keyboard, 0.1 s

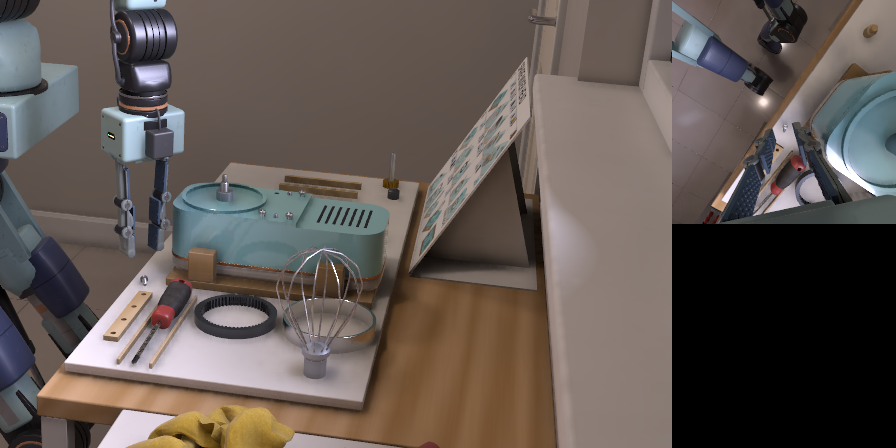R -233 563 1391, -1 100 1, 75 0 66, 32. Base. Camera 1366, 2 35 93, 100 -6 0

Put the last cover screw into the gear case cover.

> f8 w1 e7
